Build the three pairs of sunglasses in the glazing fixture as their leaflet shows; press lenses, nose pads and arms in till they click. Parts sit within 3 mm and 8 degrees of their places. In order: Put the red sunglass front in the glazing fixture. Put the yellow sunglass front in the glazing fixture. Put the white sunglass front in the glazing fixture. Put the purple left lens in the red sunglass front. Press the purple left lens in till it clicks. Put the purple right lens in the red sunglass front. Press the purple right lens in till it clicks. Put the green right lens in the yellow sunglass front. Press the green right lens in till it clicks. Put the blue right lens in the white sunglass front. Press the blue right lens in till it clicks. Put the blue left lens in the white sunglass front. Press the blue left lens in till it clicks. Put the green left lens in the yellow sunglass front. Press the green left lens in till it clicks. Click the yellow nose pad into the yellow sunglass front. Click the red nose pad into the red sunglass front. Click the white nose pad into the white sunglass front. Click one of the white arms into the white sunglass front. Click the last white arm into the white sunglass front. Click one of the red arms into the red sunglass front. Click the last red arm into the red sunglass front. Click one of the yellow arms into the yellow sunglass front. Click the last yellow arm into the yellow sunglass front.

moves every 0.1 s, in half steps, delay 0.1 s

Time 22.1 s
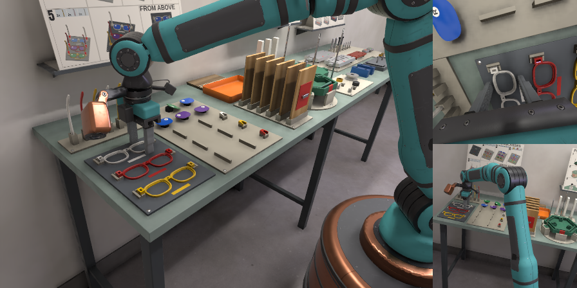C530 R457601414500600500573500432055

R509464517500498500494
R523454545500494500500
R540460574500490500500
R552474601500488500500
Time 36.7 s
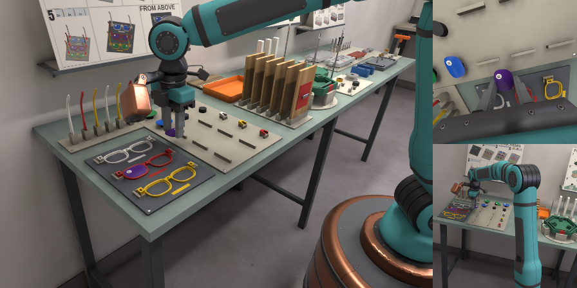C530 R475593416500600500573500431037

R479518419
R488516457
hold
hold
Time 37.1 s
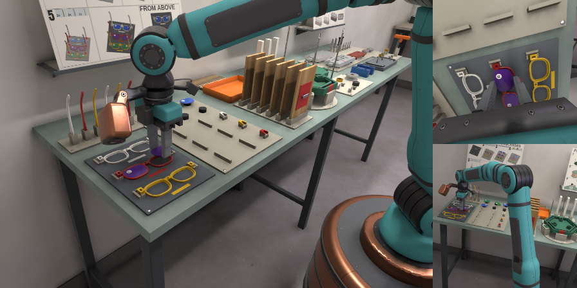C530 R471595399500600500573500431037

R502496500
hold
R502500500
R500508500
R498518500500502500500
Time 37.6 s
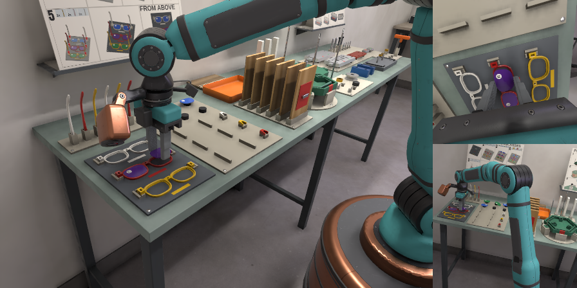C530 R470595398500600500573500431037

R498520498
R500516500502502500510
R502508500500500500506
hold
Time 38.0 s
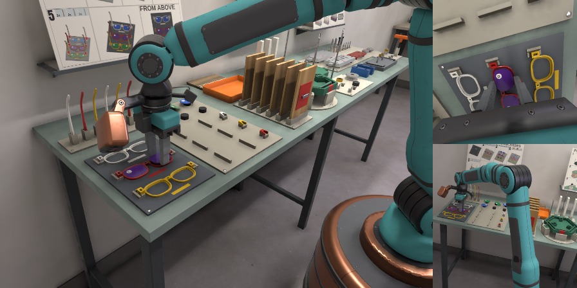C530 R470599398500600500572500430047

hold
hold
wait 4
R504496502
hold
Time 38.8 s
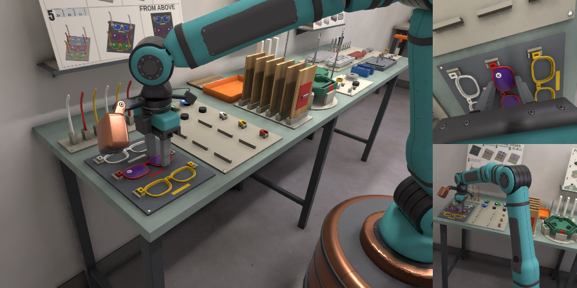C530 R470600398500600500572500431043

hold
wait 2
R500494500
R502492500500500500470
R506492504
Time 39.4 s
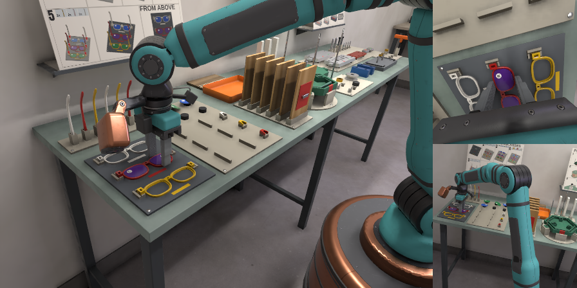C530 R470599399500600500572500431043

R510496509
R510502509
R506508504
R502512500
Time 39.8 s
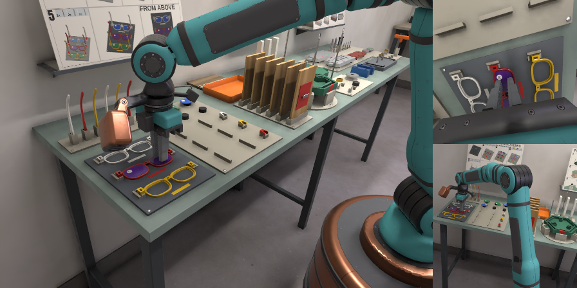C530 R471599400500600500572500431013

R502514500
R502518500
R502522500
hold
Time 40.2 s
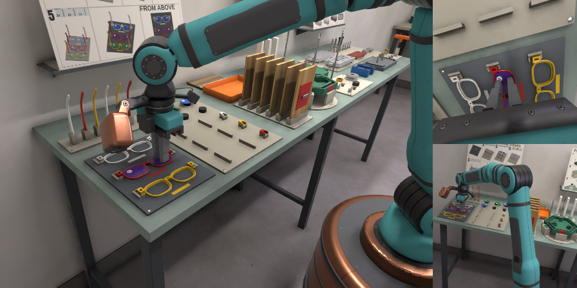C530 R471600400500600500572500431013

hold
R500498500
R502478502500500500500
R501460512500500502500
R504448530498498506536
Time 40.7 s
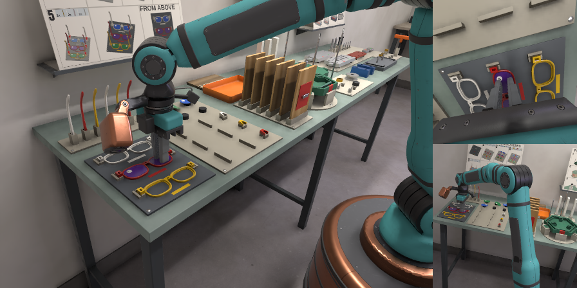C530 R471600400500600500572499431013

R504456568491498512500
R504470606487496515500
R504482634483496519500
R504488644483496521500
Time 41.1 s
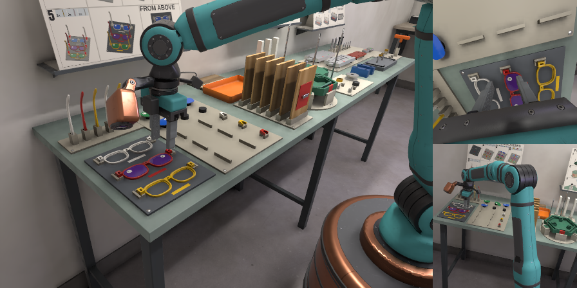C530 R472592410495600496573501431049

R504494646483496521500
R504494646485496521500
R504496644485496521500
R504496644485496521500
